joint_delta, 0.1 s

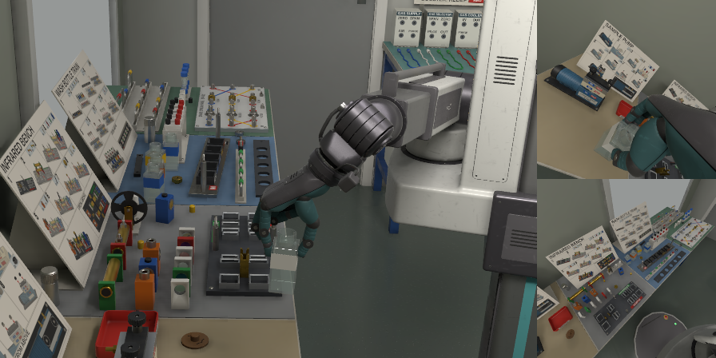R joints -82 101 164 -35 -89 71, 240 659 255, -1 0 -100, 99 14 -1, 35, tips 15 20 122, 23 69 123, 6 69 123, -8 29 64, -17 31 56. Torso joints 640. Base. Camera -21 1790 849, 23 -90 -38, -96 -26 3

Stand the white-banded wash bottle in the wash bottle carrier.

R532530479507496453486t502524493i498487497m500488496r500500498l500500501 B500500500
